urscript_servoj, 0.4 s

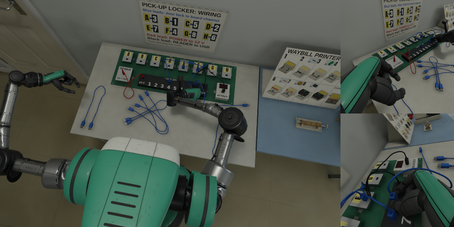R joints 106 19 -122 92 46 -94 -165, 621 -141 65, 78 -3 -63, -7 -100 -4, 3, tips 14 34 125, 16 60 126, 7 45 62, -10 43 56, -22 42 51. L joints 77 98 -65 88 143 -74 -25, 424 431 215, -19 -58 -79, -92 38 -5, 9, tips 15 -29 124, 15 -64 126, 7 -43 74, -10 -40 66, -21 -39 59. Torso joints 208. Base. Camera 98 -89 1061, 31 6 -95, 17 -98 0
servoj([1.8556, 0.3273, -2.1253, 1.6127, 0.8102, -1.6476, -2.8738]) # right
rq_move(247) # right
set_thumb([0.014, 0.034, 0.125]) # right
set_index([0.016, 0.060, 0.126]) # right
set_middle([0.007, 0.045, 0.062]) # right
set_ring([-0.010, 0.043, 0.056]) # right
set_little([-0.022, 0.042, 0.051]) # right
servoj([1.3471, 1.7106, -1.1400, 1.5431, 2.5032, -1.2999, -0.4444]) # left
rq_move(231) # left
set_thumb([0.015, -0.029, 0.124]) # left
set_index([0.015, -0.064, 0.126]) # left
set_middle([0.007, -0.043, 0.074]) # left
set_ring([-0.010, -0.040, 0.066]) # left
set_little([-0.021, -0.039, 0.059]) # left
set_torso([0.208])
set_base([0.000, 0.000, 0.0000])

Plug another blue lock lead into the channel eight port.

servoj([1.8553, 0.3638, -2.1215, 1.6380, 0.7954, -1.6030, -2.8637]) # right
rq_move(255) # right
set_thumb([0.016, 0.047, 0.121]) # right
set_index([0.018, 0.047, 0.121]) # right
set_middle([0.007, 0.045, 0.063]) # right
set_ring([-0.010, 0.044, 0.056]) # right
set_little([-0.021, 0.041, 0.051]) # right
servoj([1.3472, 1.7110, -1.1398, 1.5441, 2.5029, -1.2996, -0.4438]) # left
rq_move(230) # left
set_index([0.016, -0.064, 0.126]) # left
